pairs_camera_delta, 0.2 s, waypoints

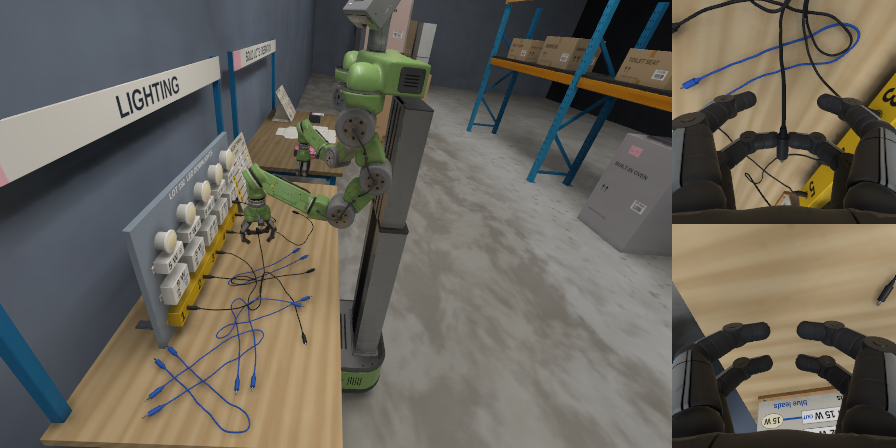R -182 -271 1727, -10 84 53, -17 51 -84, 22, tips 18 -19 131, 18 19 131, -18 19 131, -18 -20 131. L -293 51 1192, -10 82 57, -94 10 -32, 58, tips 19 39 142, 18 -35 144, -18 -12 129, -18 11 129. Base. Camera 1636, 10 -84 -54

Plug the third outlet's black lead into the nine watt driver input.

R: position x=-1 y=+0 z=+0 rotation rx=+0.0 ry=+0.0 rz=-0.1 grip=-1 thumb thumb_x=+0 thumb_y=+0 thumb_z=+0 index index_x=+0 index_y=+0 index_z=+0 middle middle_x=+0 middle_y=+1 middle_z=+0 ring ring_x=+0 ring_y=+0 ring_z=+0 | L: position x=-44 y=+14 z=-32 rotation rx=+0.9 ry=-5.2 rz=-3.0 grip=-1 thumb thumb_x=+0 thumb_y=+0 thumb_z=+1 index index_x=+0 index_y=+0 index_z=+0 middle middle_x=+0 middle_y=+20 middle_z=-14 ring ring_x=+0 ring_y=-21 ring_z=-14 | base forward=+0 left=+0 turn_left=+0.0
